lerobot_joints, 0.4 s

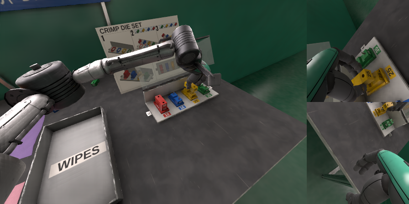R joints 84 104 -48 121 115 -82 -40, 400 -382 115, -5 -27 -96, 50 83 -25, 47, tips 15 16 124, 24 78 126, 6 78 125, -10 40 66, -22 39 59. L joints 105 23 -79 98 58 -69 21, 599 -55 71, 26 16 -95, -63 78 -4, 18, tips 15 -30 124, 24 -62 125, 6 -63 125, -11 -43 56, -22 -42 51. Torso joints 113. Base. Head 12 28. Camera 225 19 340, 67 18 -71, 20 -98 -7
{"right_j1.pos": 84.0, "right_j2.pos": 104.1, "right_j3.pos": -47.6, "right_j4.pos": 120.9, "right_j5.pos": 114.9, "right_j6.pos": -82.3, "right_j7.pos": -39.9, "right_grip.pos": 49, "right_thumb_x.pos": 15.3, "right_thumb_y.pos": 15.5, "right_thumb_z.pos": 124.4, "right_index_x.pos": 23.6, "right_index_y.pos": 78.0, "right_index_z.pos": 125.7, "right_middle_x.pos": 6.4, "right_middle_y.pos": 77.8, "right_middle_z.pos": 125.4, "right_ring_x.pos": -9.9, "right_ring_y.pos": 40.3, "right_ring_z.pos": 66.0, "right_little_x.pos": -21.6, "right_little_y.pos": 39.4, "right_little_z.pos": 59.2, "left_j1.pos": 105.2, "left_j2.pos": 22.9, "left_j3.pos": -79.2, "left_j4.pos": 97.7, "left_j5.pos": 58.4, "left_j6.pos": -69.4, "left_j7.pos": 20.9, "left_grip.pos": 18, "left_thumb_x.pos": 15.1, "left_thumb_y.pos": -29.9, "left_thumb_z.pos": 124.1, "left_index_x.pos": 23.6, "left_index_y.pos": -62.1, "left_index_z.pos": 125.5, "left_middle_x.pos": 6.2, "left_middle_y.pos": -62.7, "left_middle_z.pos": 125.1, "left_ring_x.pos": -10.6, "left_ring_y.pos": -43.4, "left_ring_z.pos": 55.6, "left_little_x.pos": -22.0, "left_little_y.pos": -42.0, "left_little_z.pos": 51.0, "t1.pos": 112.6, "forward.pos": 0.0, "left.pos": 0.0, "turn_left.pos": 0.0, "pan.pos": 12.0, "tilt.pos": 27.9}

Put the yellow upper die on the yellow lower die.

{"right_j1.pos": 84.0, "right_j2.pos": 104.1, "right_j3.pos": -47.7, "right_j4.pos": 121.0, "right_j5.pos": 114.9, "right_j6.pos": -82.2, "right_j7.pos": -39.9, "right_grip.pos": 49, "right_thumb_x.pos": 15.4, "right_thumb_y.pos": 15.5, "right_thumb_z.pos": 124.4, "right_index_x.pos": 23.5, "right_index_y.pos": 78.0, "right_index_z.pos": 125.7, "right_middle_x.pos": 6.3, "right_middle_y.pos": 77.8, "right_middle_z.pos": 125.3, "right_ring_x.pos": -10.0, "right_ring_y.pos": 40.4, "right_ring_z.pos": 66.5, "right_little_x.pos": -20.7, "right_little_y.pos": 38.9, "right_little_z.pos": 59.6, "left_j1.pos": 104.7, "left_j2.pos": 22.8, "left_j3.pos": -79.4, "left_j4.pos": 97.4, "left_j5.pos": 57.9, "left_j6.pos": -68.9, "left_j7.pos": 20.9, "left_grip.pos": 2, "left_thumb_x.pos": 18.7, "left_thumb_y.pos": -67.7, "left_thumb_z.pos": 106.2, "left_index_x.pos": 20.7, "left_index_y.pos": -41.8, "left_index_z.pos": 117.1, "left_middle_x.pos": 5.5, "left_middle_y.pos": -45.1, "left_middle_z.pos": 116.3, "left_ring_x.pos": -10.8, "left_ring_y.pos": -43.7, "left_ring_z.pos": 55.3, "left_little_x.pos": -21.2, "left_little_y.pos": -41.1, "left_little_z.pos": 51.6, "t1.pos": 112.6, "forward.pos": 0.1, "left.pos": 0.1, "turn_left.pos": 0.0, "pan.pos": 12.0, "tilt.pos": 27.9}
